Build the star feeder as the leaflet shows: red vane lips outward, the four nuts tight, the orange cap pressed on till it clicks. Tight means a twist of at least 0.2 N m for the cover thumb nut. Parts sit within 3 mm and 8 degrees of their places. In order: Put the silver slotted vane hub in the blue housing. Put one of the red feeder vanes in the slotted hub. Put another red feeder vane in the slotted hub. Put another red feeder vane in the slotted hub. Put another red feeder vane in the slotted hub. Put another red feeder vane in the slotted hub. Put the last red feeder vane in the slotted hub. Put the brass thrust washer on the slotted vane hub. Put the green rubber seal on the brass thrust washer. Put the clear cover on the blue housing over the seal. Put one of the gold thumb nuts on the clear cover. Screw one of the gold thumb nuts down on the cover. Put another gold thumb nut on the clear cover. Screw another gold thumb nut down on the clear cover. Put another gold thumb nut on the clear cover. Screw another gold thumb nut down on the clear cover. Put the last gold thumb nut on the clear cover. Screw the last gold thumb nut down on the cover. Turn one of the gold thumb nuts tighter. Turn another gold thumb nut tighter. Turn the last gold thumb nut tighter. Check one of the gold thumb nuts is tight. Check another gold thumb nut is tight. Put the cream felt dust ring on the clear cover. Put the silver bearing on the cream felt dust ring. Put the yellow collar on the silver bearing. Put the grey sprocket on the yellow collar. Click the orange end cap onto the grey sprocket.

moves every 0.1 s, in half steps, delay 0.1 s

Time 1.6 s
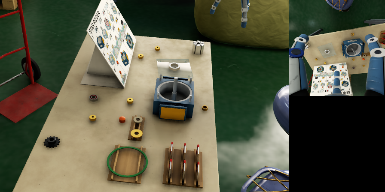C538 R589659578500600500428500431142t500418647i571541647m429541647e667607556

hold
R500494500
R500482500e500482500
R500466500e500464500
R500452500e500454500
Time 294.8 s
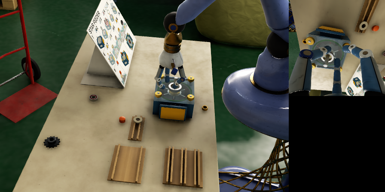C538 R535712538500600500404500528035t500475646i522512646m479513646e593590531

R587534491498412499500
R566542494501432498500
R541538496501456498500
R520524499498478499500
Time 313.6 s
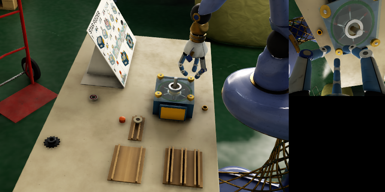C538 R555714559500600501432499574035t500474647i522512646m478513646e599587533

R492514432498394499500
R494522434500400500500
R494526437500408500500
R495528448497426500500
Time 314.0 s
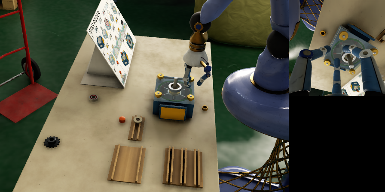C538 R553716544500600501400500506035t500474647i522512646m478513646e599587532

R496528465497448500500
R497518482497472500500
hold
R500500500
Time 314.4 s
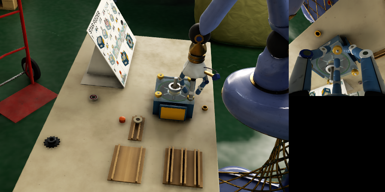C538 R552721536501600500406501466035t500474647i522512646m478513646e595589530

hold
hold
hold
hold
R502502501
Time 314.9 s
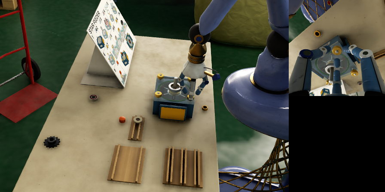C538 R552722536500600500406500466035t500474647i522512646m478513646e594589530

hold
R500500500
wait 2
R500500500
R500502500502500501500
R498506499
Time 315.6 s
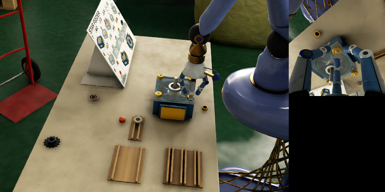C538 R552722536500600500406500466035t500474647i522512646m478513646e594589530

R500510500e491506489
R500512500
R500512500
R500510500
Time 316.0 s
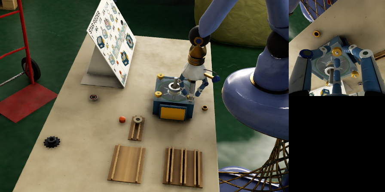C538 R552724536500600500406500466035t500474647i522512646m478513646e592591528

R500510500
R500512500
R500512500
R500500500
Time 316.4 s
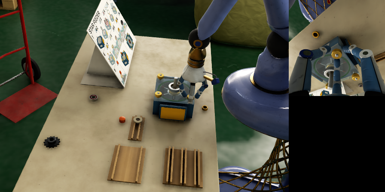C538 R552726536500600501406500466035t500474647i522512646m478513646e590591528

hold
hold
Rm499500501
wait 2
R500498500
Rt500503500i498500501m501499501
Rt500509500i493497500m507496500
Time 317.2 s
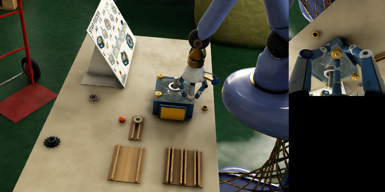C538 R552726536500600501406500466036t500474647i522512646m477513647e591591528

Rt500512500i490495500m511494500
Rt500503499i495497498m506497498
Rt500513493i484491491m516491490
Rt500524485i471483478m529483477
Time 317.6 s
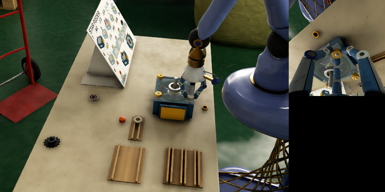C538 R552726536500600501406500466022t500481647i516510646m484510646e590591528

Rt500531479i465479469m536479468
Rt500530480m534479470
Rt500529481i465481471
Rm533478471
hold
R501496498500502500500
R501496498500512500500
R500496500500522500500
